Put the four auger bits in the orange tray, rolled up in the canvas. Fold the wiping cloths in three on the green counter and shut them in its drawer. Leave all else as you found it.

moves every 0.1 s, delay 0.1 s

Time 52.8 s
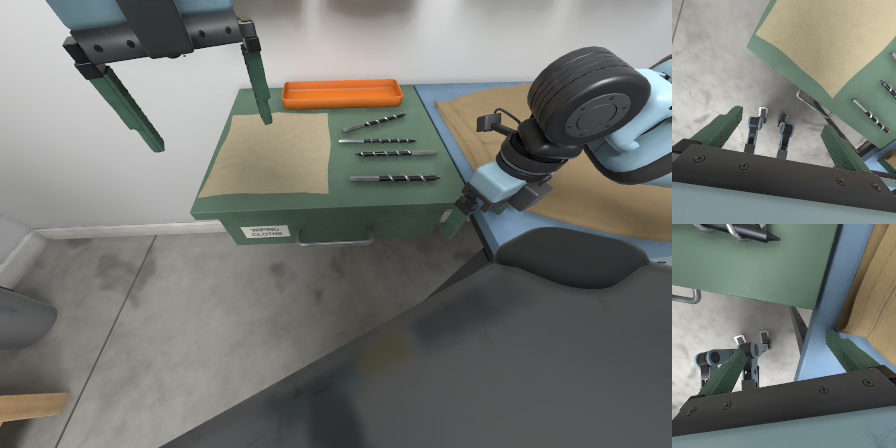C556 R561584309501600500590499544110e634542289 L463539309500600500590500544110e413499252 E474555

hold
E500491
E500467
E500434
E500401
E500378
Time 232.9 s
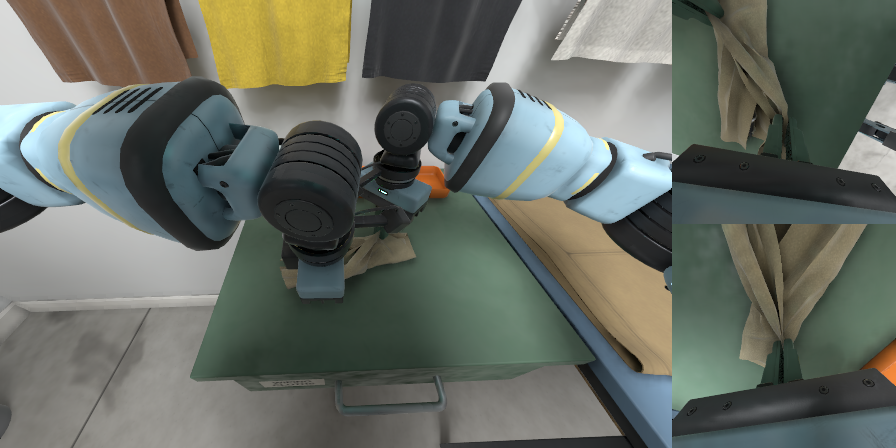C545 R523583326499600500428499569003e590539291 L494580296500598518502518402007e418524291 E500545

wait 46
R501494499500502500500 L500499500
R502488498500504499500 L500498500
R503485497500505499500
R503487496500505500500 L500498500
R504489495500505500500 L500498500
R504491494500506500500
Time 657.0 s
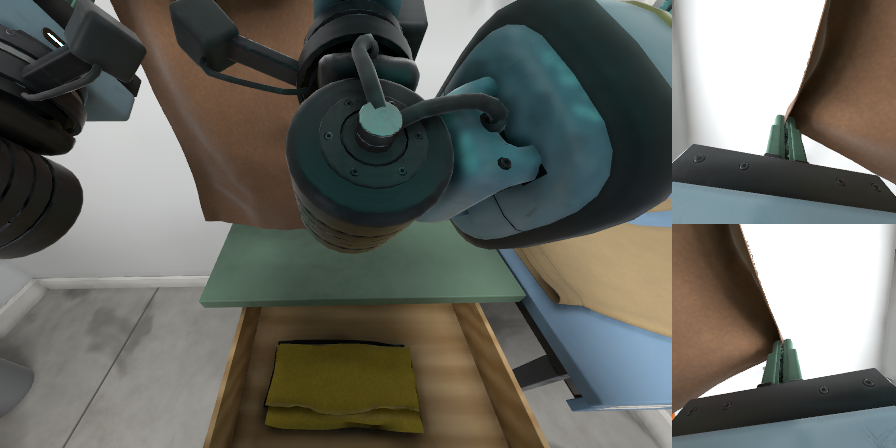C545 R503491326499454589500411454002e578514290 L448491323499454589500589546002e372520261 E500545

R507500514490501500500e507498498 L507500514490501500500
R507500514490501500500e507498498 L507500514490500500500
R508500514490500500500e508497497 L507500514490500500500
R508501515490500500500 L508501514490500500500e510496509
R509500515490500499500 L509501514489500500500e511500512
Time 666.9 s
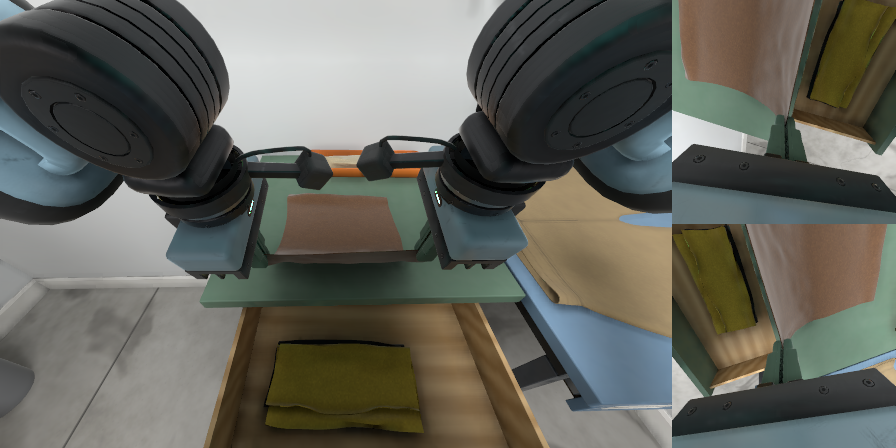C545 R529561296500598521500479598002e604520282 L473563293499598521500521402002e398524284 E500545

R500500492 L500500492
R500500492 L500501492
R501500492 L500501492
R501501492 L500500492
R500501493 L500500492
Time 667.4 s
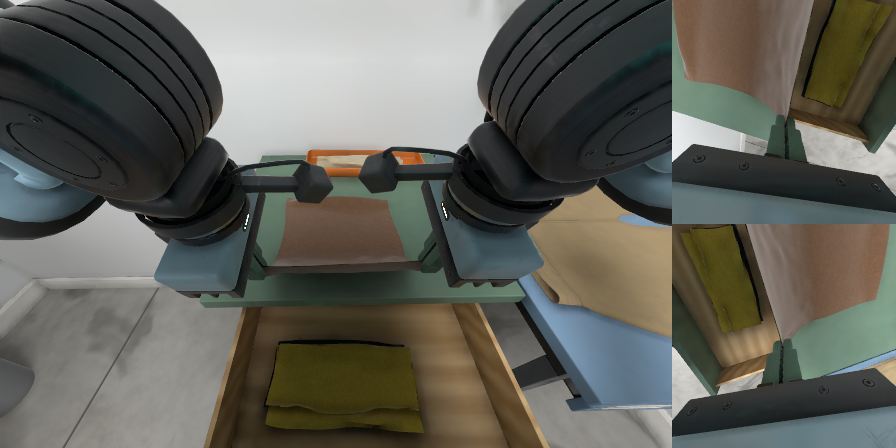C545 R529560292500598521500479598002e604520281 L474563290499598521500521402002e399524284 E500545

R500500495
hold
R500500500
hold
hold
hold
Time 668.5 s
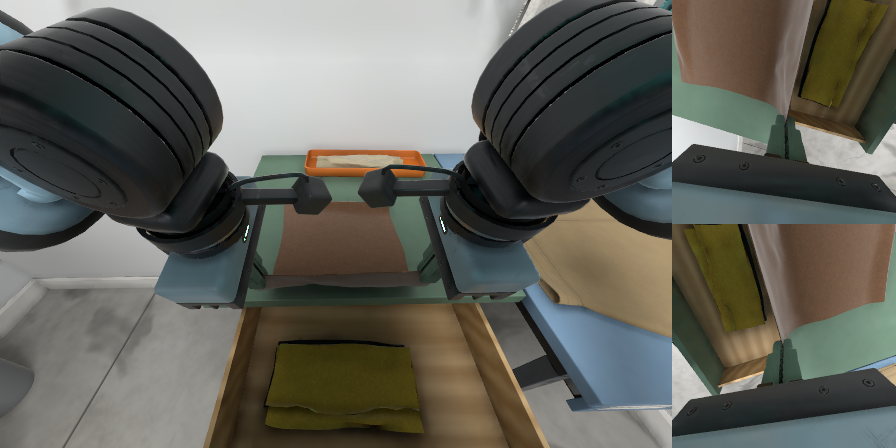C545 R529564291500598518499482598002e604521282 L474565288500598518500518402002e398525284 E500545

R500505507495500500500 L500504507495500500500
R500503509494500500500 L500503509494500500500
R500502509494500500500 L500502510494501500500
R500501510494500500500 L500500510495500500500
R500500510494500500500 L500500511495500500500
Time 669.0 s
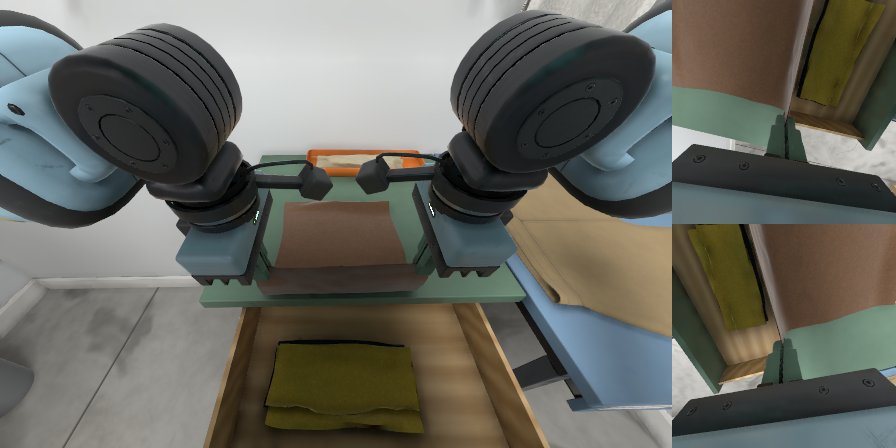C545 R529565295500600509499491600002e604523283 L474567293500600509500509400002e398527284 E500545

R500500511494500500500 L500500511494500500500
R499500512494500500500 L500500512494500500500
R499501513493500500500 L500500513493500500500
R499501513493500500500 L500501513493500500500
R500503513493500500500 L500502513492500500500e506496502
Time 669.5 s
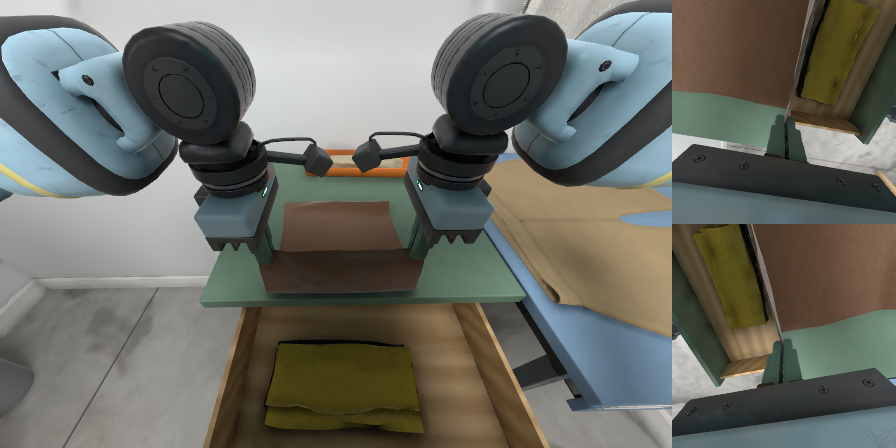C545 R529566301500600497499503600002e602526284 L473567299500600497500497400002e400529286 E500545

R500504513492500499500 L500503512492500500500e506490501
R500505513492500499500 L500504513493500500500e506496502
R499505513492500500500e492498504 L500505513493500500500e508503504
R499506513493500500500e492493502 L500506512492500500500e507505504
R499506513493500500500e490496504 L500506512492500500500
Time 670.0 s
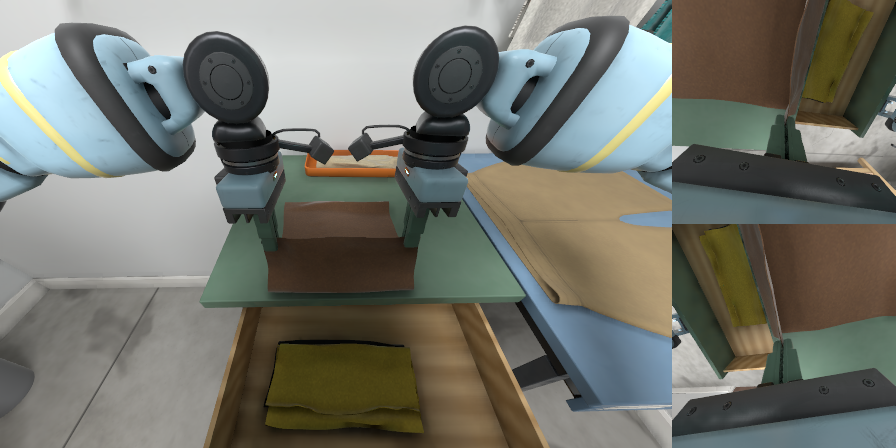C545 R529569309500598481499519598002e596526287 L473570306500598481500481402002e404529287 E500545

R500507513492500500500 L500507512493500500500e509501504
R500509512492500500500 L501509511493500500500e509496503
R500510511492500500500 L501509511492500500500e509499503
R499511511492500500500e488503505 L500510511492500500500
R499513511492500500500e488500504 L500512510492500500500
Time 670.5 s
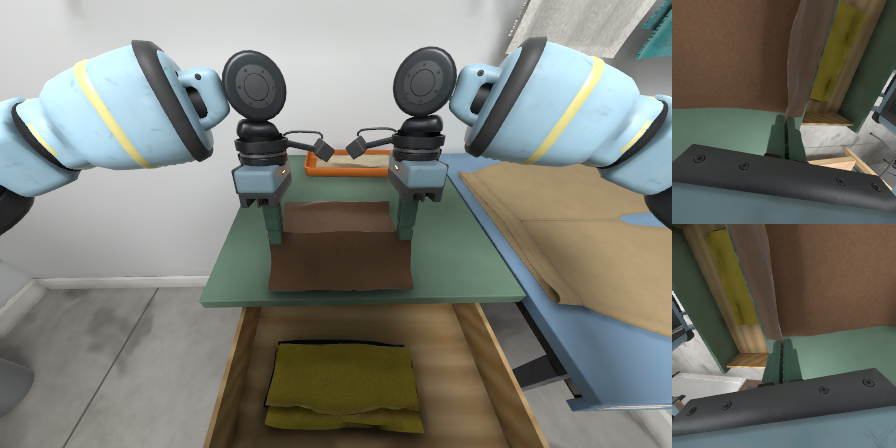C545 R529573315500595468499532595002e592528290 L474573312500595468500468405002e408529289 E500545

R499513510491500500500e485504505 L500512510491500500500e512506505
R500513509491500500500e485509506 L500513509491500500500e514502505
R500514507491500500500e485507505 L500513508492500500500e513503505
R500511505494500500500e490502503 L500510505495500500500
R500509503e494500502 L500509503497500500500
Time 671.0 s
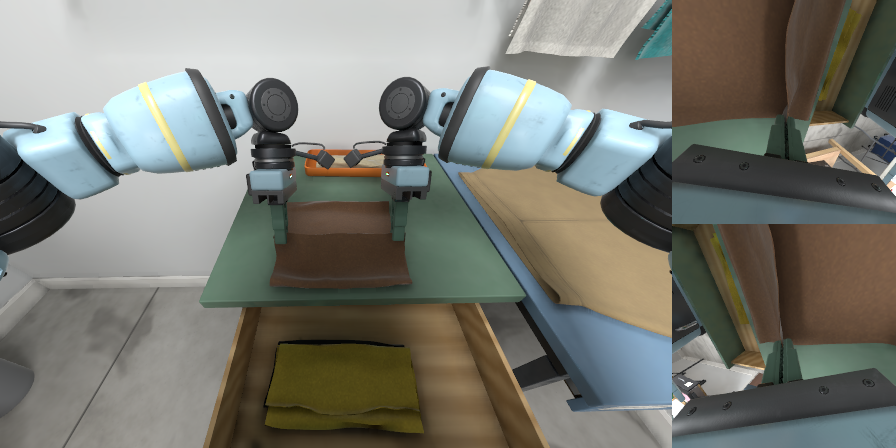C545 R529580320500588453500547588002e583531292 L473580317501589454500454411002e415533292 E500545

R499507502499500500500e496500501 L500506502
R499505501499500500500 L500505501499500500500
L500504501
R501501500
hold
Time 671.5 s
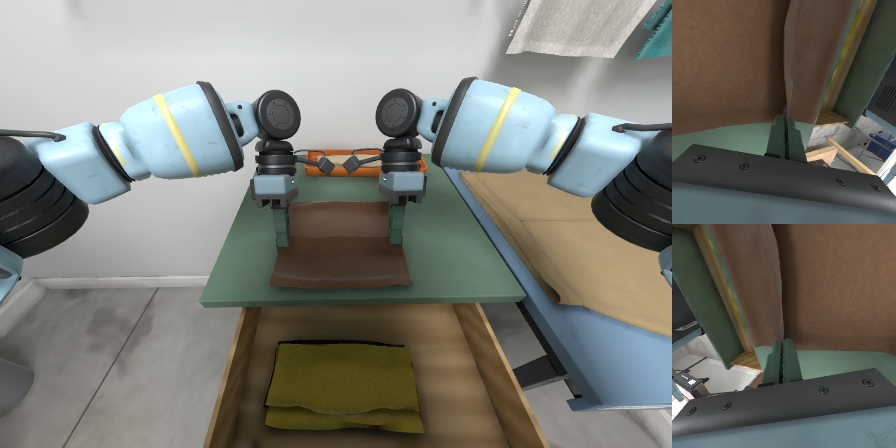C545 R529583321500588452500548588002e582531293 L474583318501588452500452412002e416534292 E500545

hold
hold
R500500501499500500500 L500500501499500501500
R500500502499500500510 L500500502499500501510
R500500502499500500506 L500500502499500501506
R500500501500500500507
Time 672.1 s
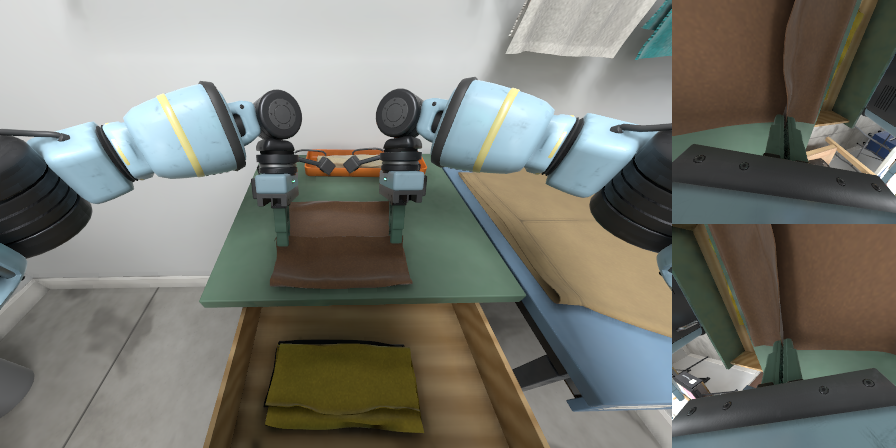C545 R529583321500587451500549587011e581532293 L473583318500587451500451413012e417534292 E500545

L500499500500500500497
hold
hold
hold
hold
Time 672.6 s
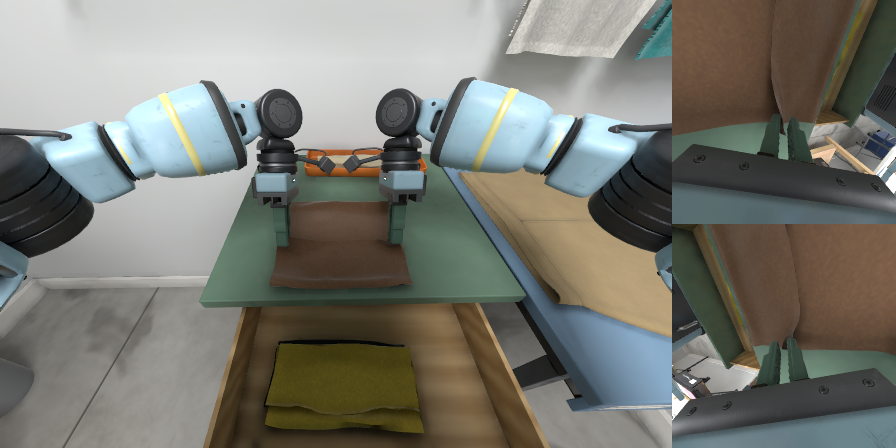C545 R529583321500587451500549587011e581532293 L473583318500587451501451413008e417534292 E500545

L500500500500500500503
R500497501 L500497501
R500494502 L500494502
R499491503 L501491504e505489500
R499489505 L501489506e507486500
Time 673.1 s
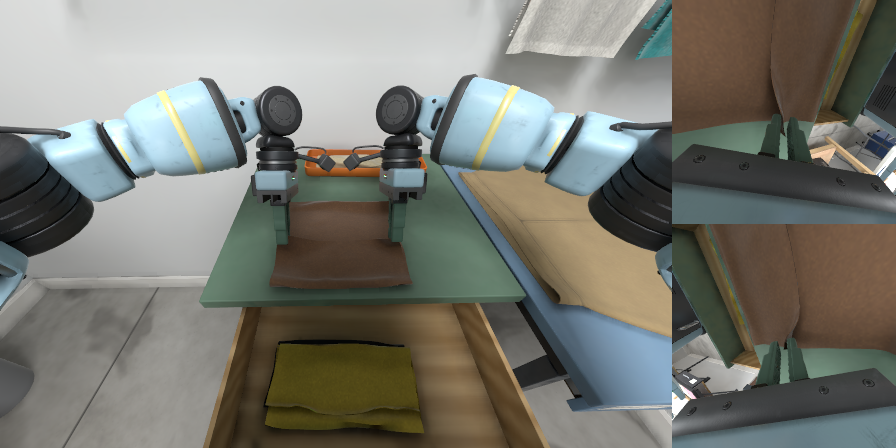C545 R529581322500587451500549587011e581531293 L473581319500587451501451413011e418532293 E500545

R500489506 L500487507e507488500
R500490508500500500504e492491500 L499489508501500500504e507491501
R499492511504500500500e494488499 L499492512505500500500
R499494515509500500507 L499495516509500500506
R499495519512500500500 L498495521511500500500
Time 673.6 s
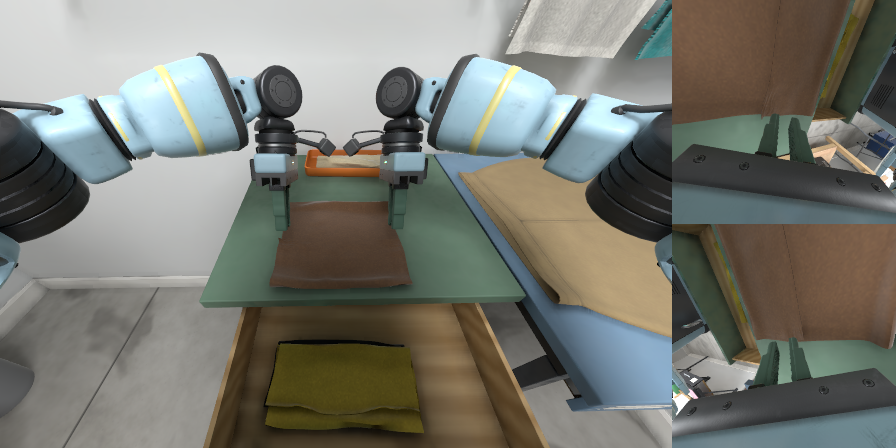C545 R529576327500589455500545589019e578527293 L473576324500589455501455411019e421527292 E500545

R499496522512500500503 L498496524512500500503
R498497524512500500500 L497496526512500500500
R498498523512500500500 L497498525512500500500
R498500521510500500500 L497500523511501500500
R498502519509500500504 L498502521509500500503
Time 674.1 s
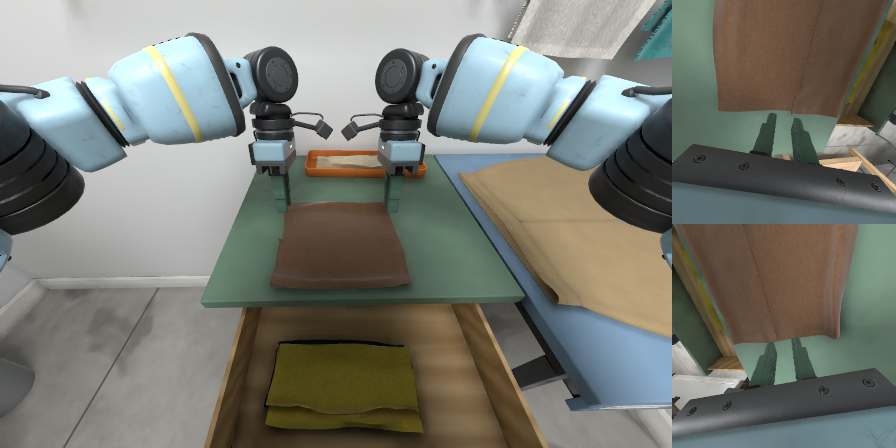C545 R529574338500596474500526596022e576525293 L472574336499596473501473404022e422525292 E500545

R498504517509500500500 L498504520508500500500
R499505517508500501500 L499506519508500500500
R499507516508500501500e498498500 L498508519508500500500
R499509516508500500504 L498510519509500500503e499501500
R499510515509500500500 L498511518509500499500e498500500
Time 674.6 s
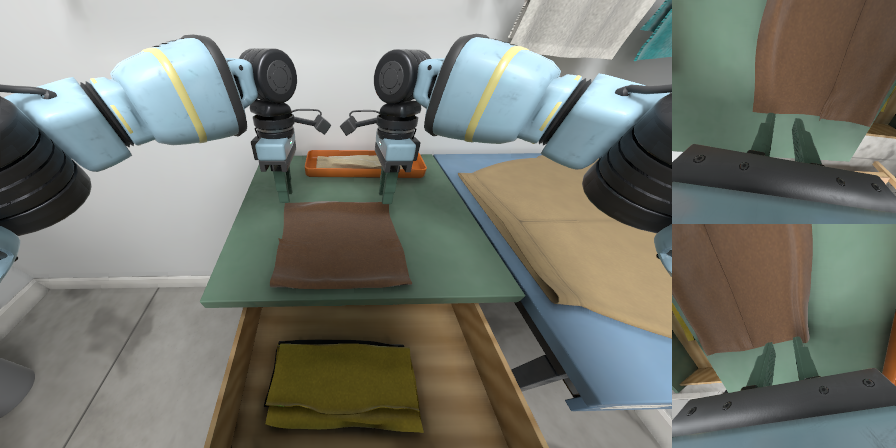C545 R528576347500599489500511599026e574524293 L471577347499599489500489401025e423526293 E500545

R499510513508500500500 L498510516508500500500
R499507508505500500500 L499508510
hold
hold
hold
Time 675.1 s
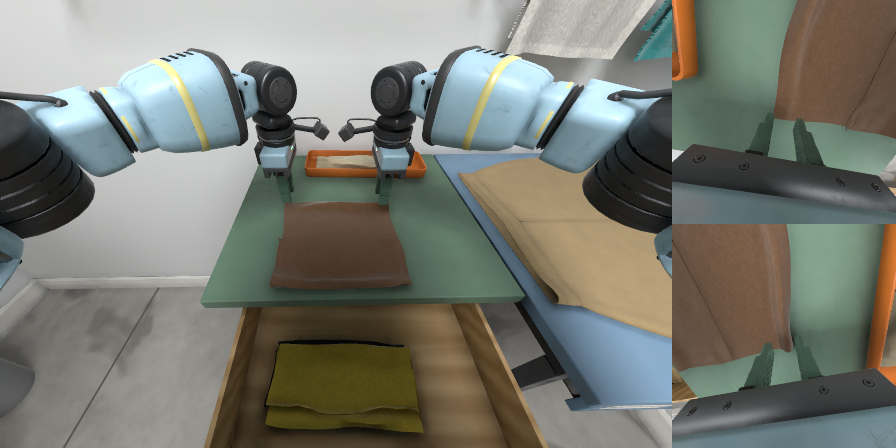C545 R527581352500600500499500600030e575525293 L470581353499600499500499400028e423527293 E500545

hold
hold
R502503505 L499504501501500499500
R503507509 L498508503
R503509509 L498511503
R502509507 L500510502
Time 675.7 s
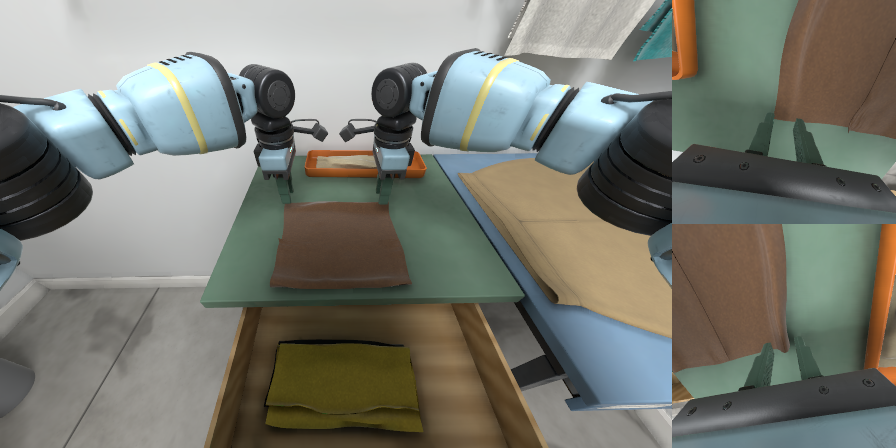C545 R528582354500600500499500600030e574526294 L470583354500600500500500400028e422528293 E500545

R501510503500501501500 L500509501
R500510501 L500508501
R500510500 L500509500
R500510500 L500508500
R500507500
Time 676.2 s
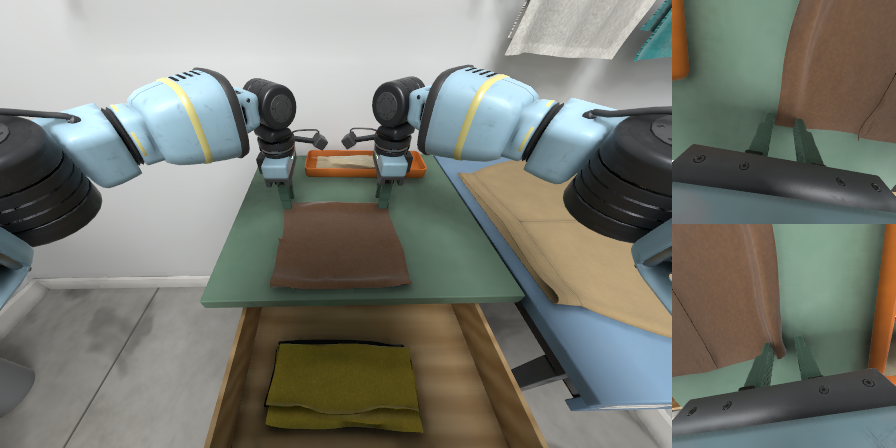C545 R529588356500600499500501600030e573530294 L469589354500600500500500400028e422531293 E500545

L500501500
hold
hold
R500501500501500500496 L500501500500500499496
R500502499 L500502499
R500502498500500500496 L500502498500500500495
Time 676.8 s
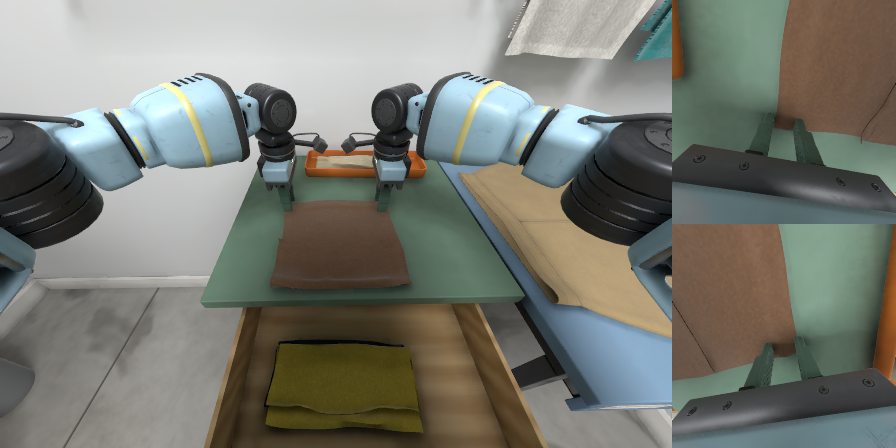C545 R529589356500600500500500600026e574530294 L469589354501600500500500400024e422531293 E500545

R500502498 L500502498
R500503498500500500496 L500503499500500500496
R500503498 L500504499
R500503498499500500496 L500504499500499500497
L500504498
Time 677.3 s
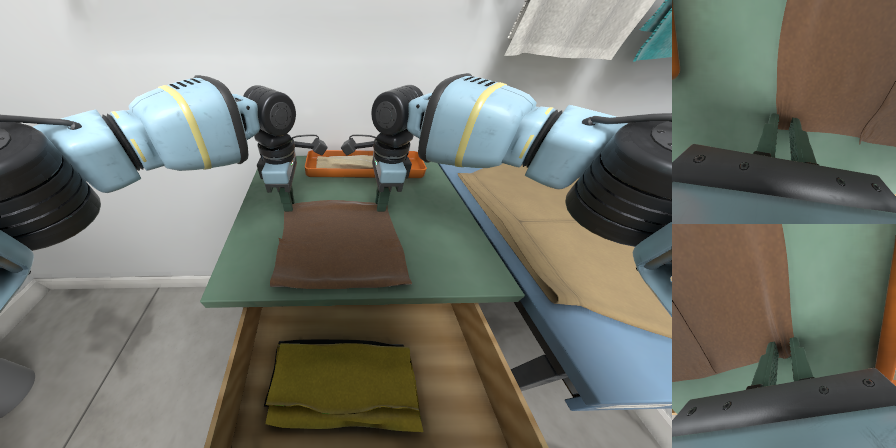C545 R529589355500600501500499600014e575530295 L469590353501600500500500400014e421532293 E500545

R500503498500500500497 L500504498500500500496
hold
R501504498499500500497 L500504499500500500497
R501504498 L500504498
R500504498499500500497 L499504498500500500497
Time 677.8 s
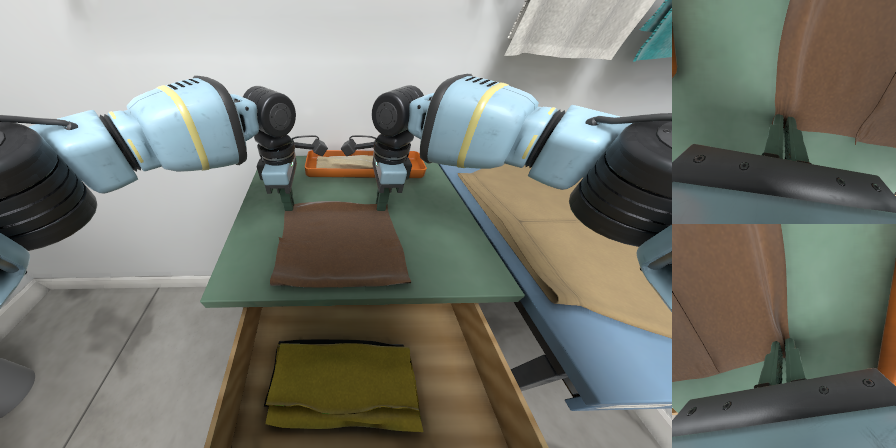C545 R529589354500600500500500600006e575530294 L470590353501600501501501400004e420531293 E500545

R500503498
R500504498 L500503499
R500504498 L500504498
R500503498
hold
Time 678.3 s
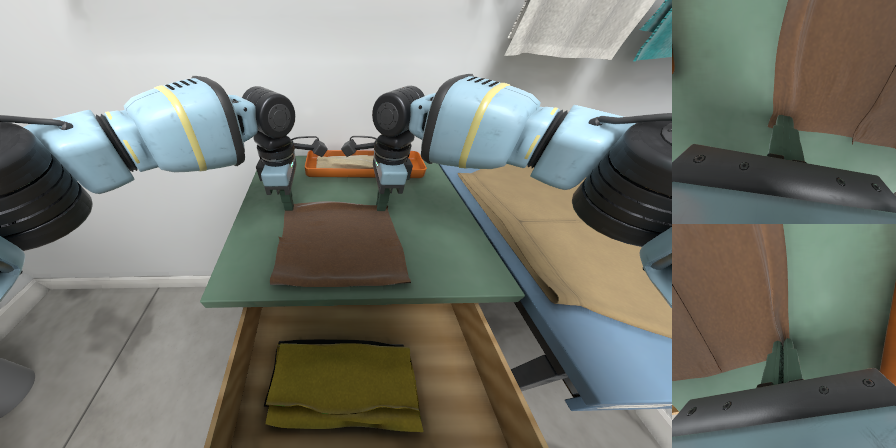C545 R529589354500600500500500600002e576530294 L470590352501600501500501400000e419531293 E500545

R500504499
L499503499
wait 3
L500498500
L500496501498500501507
L500495501497500501500
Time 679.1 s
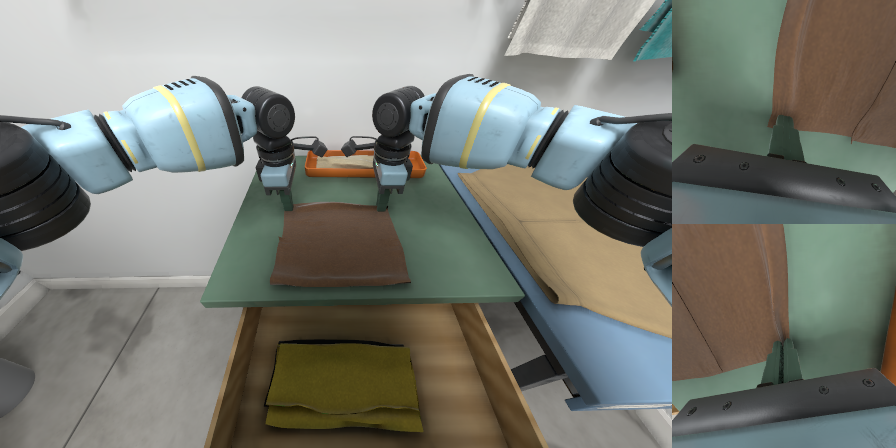C545 R529589353500600500500500600002e576530294 L470590351501600501500501400000e419531293 E500545

L500495501498500501513
L500496502498500500500
L501498503498500500509
L501500504498500500500
L500500504498500500509
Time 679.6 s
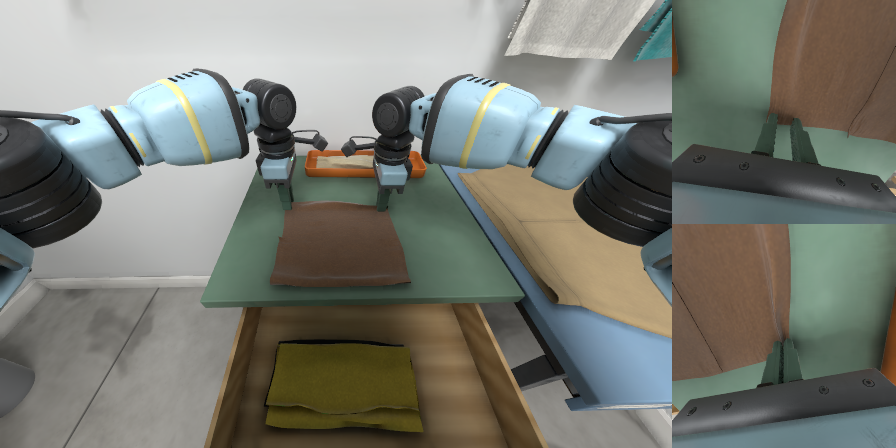C545 R529589353500600500500500600002e576530294 L470587352500600496500496400022e424531293 E500545

L500500505498500500500
L501500505498500500500
L501500503
hold
hold
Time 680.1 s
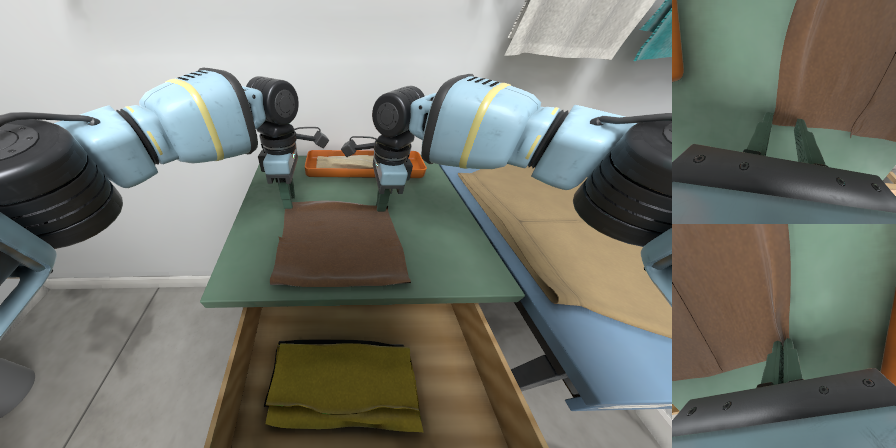C545 R529589353500600500500500600002e576530294 L470587354500600493500493400031e427532294 E500545

L500503501
L501505502
L502506501
L502505501501500500500
hold
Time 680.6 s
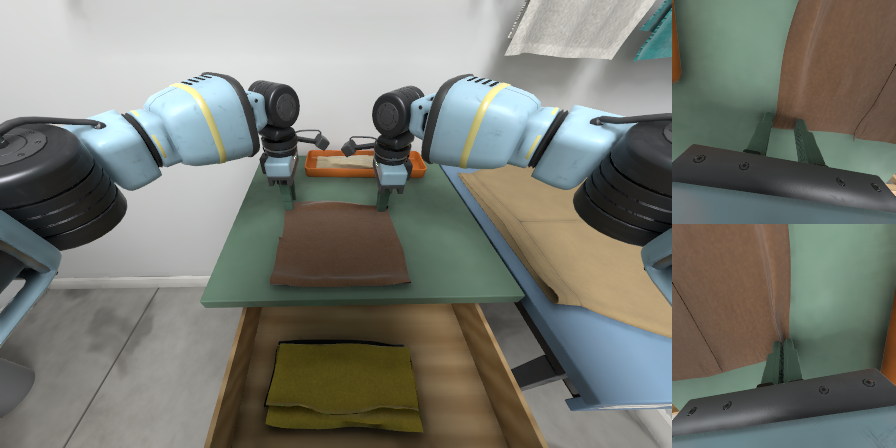C545 R529589353500600500500500600002e576530294 L470589355500600494500494400031e428533294 E500545

hold
hold
L500500500500500500497
L500502500
L500503499500500500496
L500504498
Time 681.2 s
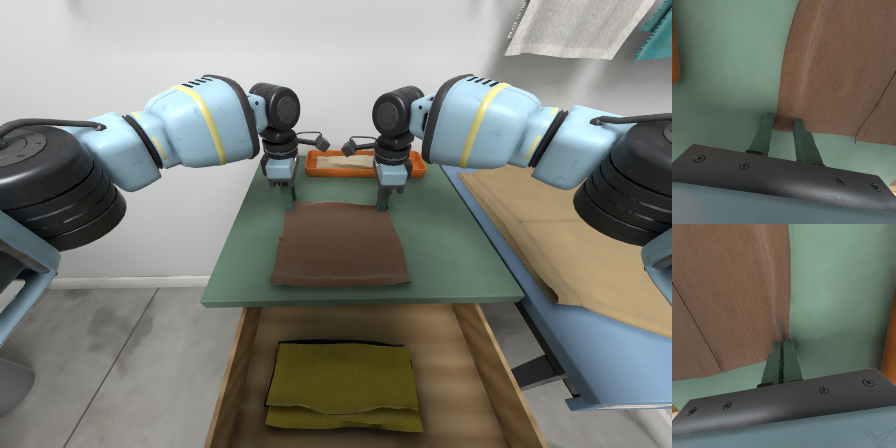C545 R529589353500600500500500600002e576530294 L470590355500600494500494400024e427533294 E500545

L500505498500501500496
hold
L500504498499500500497
hold
L500504498499500500496
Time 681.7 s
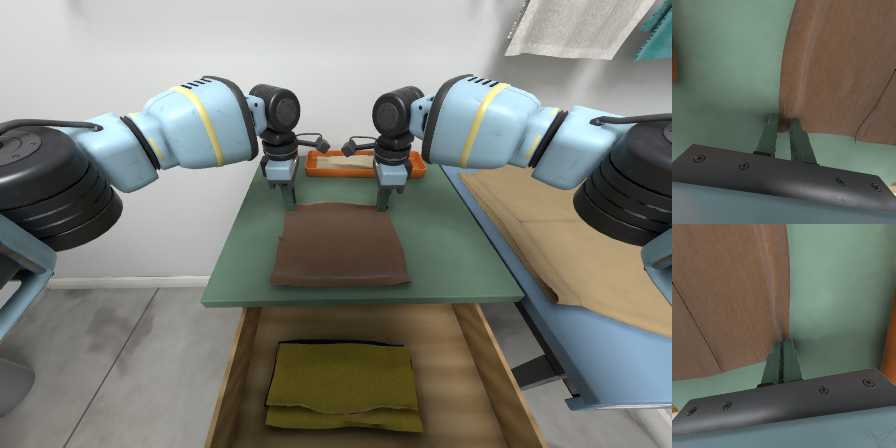C545 R529589353500600500500500600002e576530294 L470590354500600495500495400017e426533294 E500545

L500504498
L499504497499500500497
hold
L500504498499500500497
L500505498
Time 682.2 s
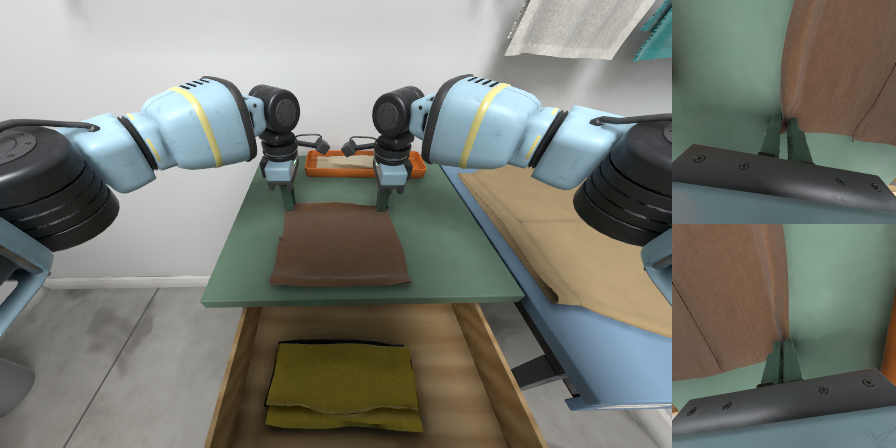C545 R529589353500600500500500600002e576530294 L470590353500600494500494400006e425533294 E500545

L500504498500500500497
L500504498
L500504498
L500505498
L500504498
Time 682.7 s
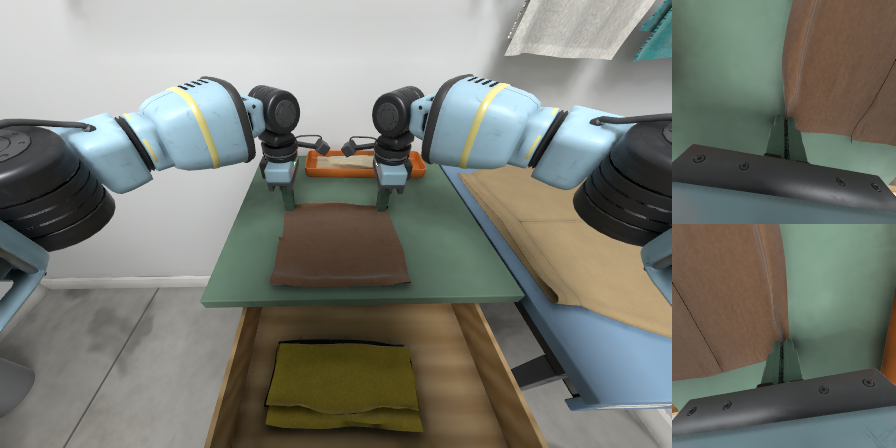C545 R529589353500600500500500600002e576530294 L470590352499600495500495400002e424533294 E500545

hold
hold
L500505499
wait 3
R501499499502499500500 L500500499502499500500
R501494498504499500500 L500495498504499499500
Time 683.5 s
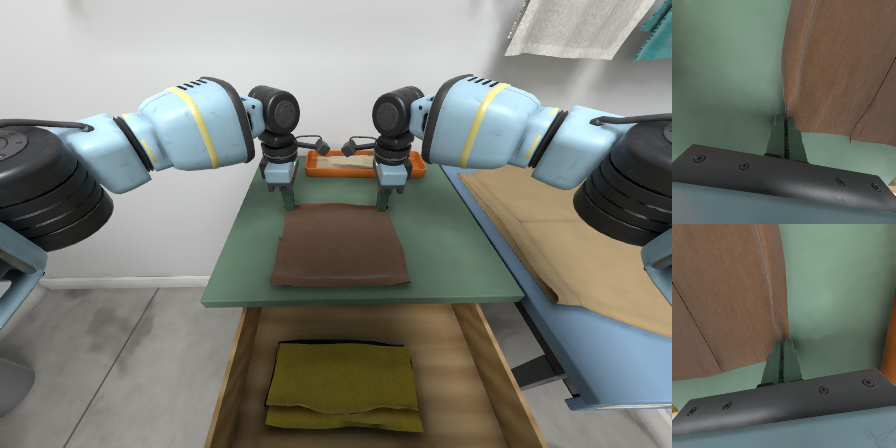C545 R529589353500600501500499600002e577530294 L470590352499600496500496400002e423532293 E500545

R500490498505500500500 L500490498506500499500
R499487498506500500500 L501487497507500500500
R500487497506500500500 L500487497507499500500
R501488496505500499500 L500487496507499500500
R501487495506500500500 L500487495507500499500
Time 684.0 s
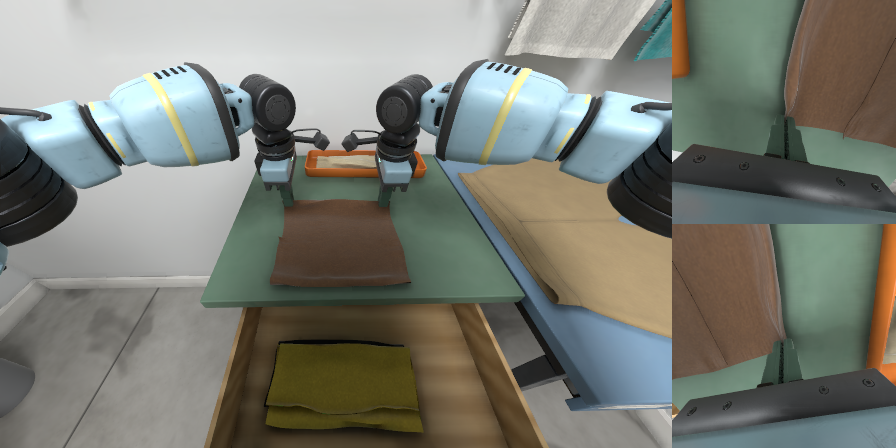C545 R529583351500599511499489599002e582525292 L471584350500600508501508400002e416528291 E500545

R501485494507500500500 L500485493507500500500
R501484492507500500500 L501484491508500500500
R501484490507500500500e512485492 L501484489508500500500e486485493
R501486488507500500500 L500485487507500500500
R501487487507500500500 L500486486507500500500
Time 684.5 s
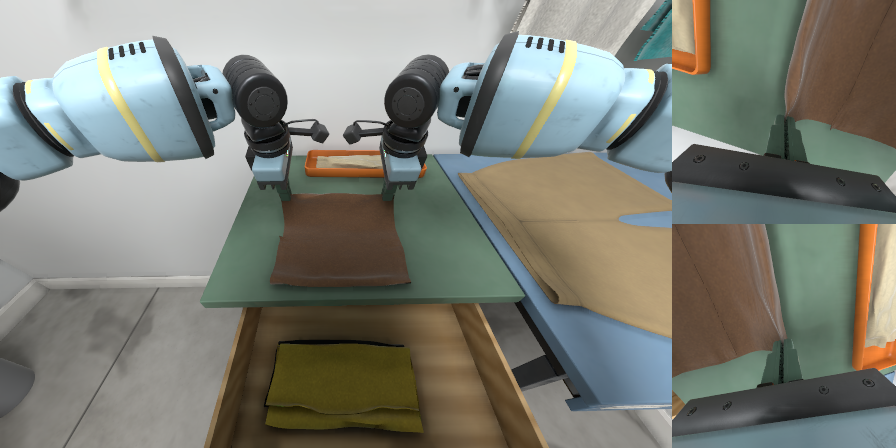C545 R529575347500597524499476597002e590519288 L471575345500597523501523403002e408521288 E500545

R501488486507500500500 L501487486508500500500
R501489485508500500500 L501488485508500500500
R502489483509500500500 L500489482508500500500
R502491481508500500500 L501490481509500500500
R501493481508500500500 L501493481509500500500
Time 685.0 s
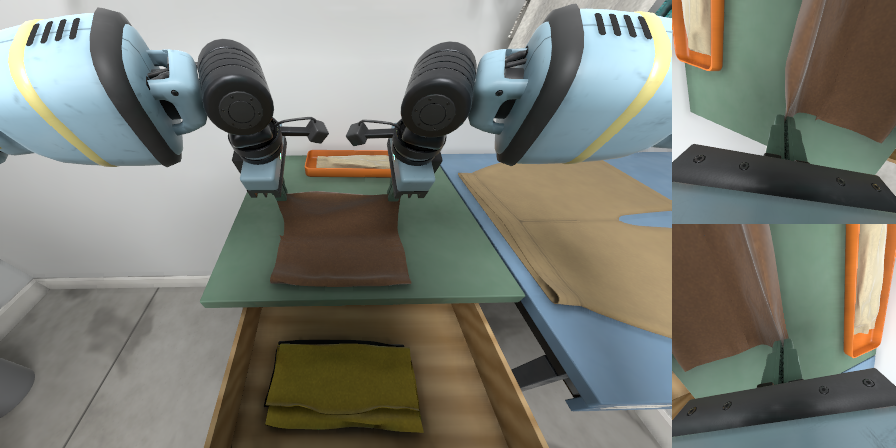C545 R529569338500592538499462592002e597514283 L471569336500593538501538407002e401517283 E500545

R501496482508500500500 L501495480508500500500
R502498482508500500500e510493492 L500498480507500500500e492493493
R502501481507500500500e509493492 L500501481507500500500
R501502481507500500500 L500503481507500500500
R502504481507500500500 L500504480506500500500
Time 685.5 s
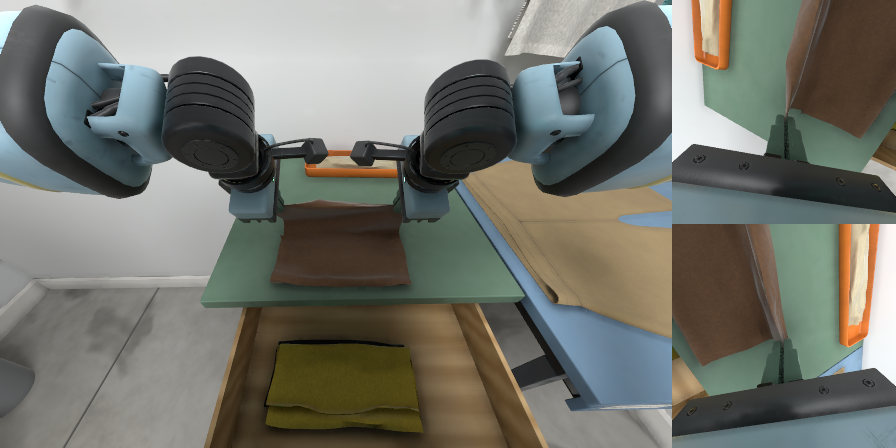C545 R530568328500586551499449586002e602511279 L472568326500586551501551414002e397515280 E500545

R502504482507500500500 L501504480507500500500
R502505482507500500500 L501505481507500500500
R502507483506500500500 L500507482505500501500
R502509483504500500500 L500509483504500501500
R501511483504500500500 L501511483504499500500e503499502
